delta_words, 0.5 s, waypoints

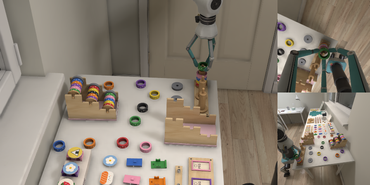R 238 994 1357, 0 100 -1, 98 0 -20, 37, tips 0 -23 198, 22 13 199, -22 13 199. Base. Camera 1115, -1 64 77, 100 2 0

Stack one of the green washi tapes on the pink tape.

R left 3 down 21 away 1 close 15t500518495i473485490m526485490 B500500500
